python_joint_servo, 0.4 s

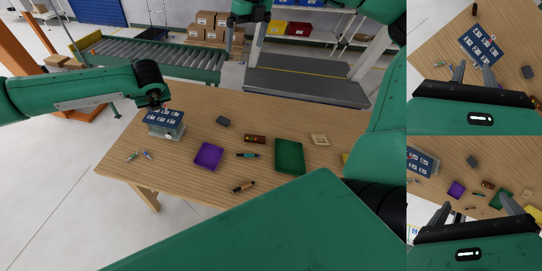R joints 125 53 -111 87 -70 99 -148, 607 -381 433, 0 0 -100, 0 -100 0, 110. L joints 96 13 -97 98 -117 82 -91, 636 -42 258, 53 1 -85, 2 -100 -1, 38. Torso joints 698. Camera 127 -31 663, 58 -24 -78, -38 -92 0
right.servo_j([2.184, 0.925, -1.930, 1.526, -1.221, 1.728, -2.579])
right.gripper.move(0.110)
left.servo_j([1.681, 0.226, -1.700, 1.702, -2.042, 1.427, -1.588])
left.gripper.move(0.038)
torso.move(0.698)

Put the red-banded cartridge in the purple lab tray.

right.servo_j([2.184, 0.924, -1.930, 1.526, -1.220, 1.728, -2.578])
left.servo_j([1.603, 0.089, -1.852, 1.587, -2.445, 1.342, -1.395])
